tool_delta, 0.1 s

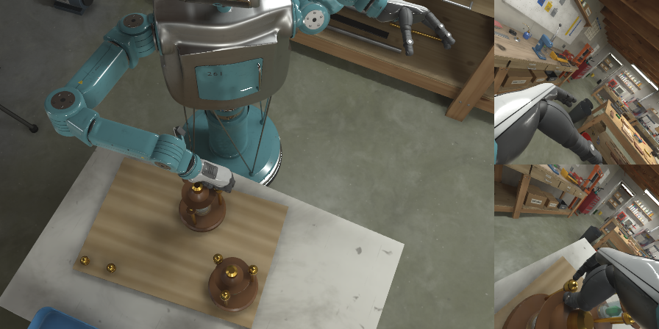R -70 1268 515, 1 100 0, 98 -1 -19, 16, tips 15 25 124, 15 69 125, 6 43 74. L 410 937 720, 37 15 -92, -89 -23 -40, 96, tips 15 12 123, 21 -106 124, 4 -106 125. Camera 1437, 0 91 42, 100 0 0

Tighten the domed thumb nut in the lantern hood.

R500500500500500500493t500504500i500495500m500500500 L500500500
